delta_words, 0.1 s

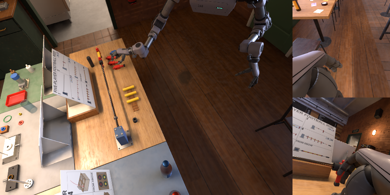R -351 914 1003, -64 73 -24, -77 -60 21, 39, tips 15 20 124, 23 74 126, 5 74 125, -11 40 66, -27 38 60. L 571 958 750, -50 86 -8, -65 -31 70, 96, tips 15 12 123, 26 -105 124, 5 -106 125, -16 -106 122, -40 -102 103. Base. Camera 1873, -9 82 56, 99 11 0

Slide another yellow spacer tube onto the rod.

R right 17 down 3 near 25 tipaway 6 ccw 7 tipleft 2t500500500i500500500m500500500r500501499l500500499 L right 0 tipaway 0t500500500i500500500m500500500 B500500500
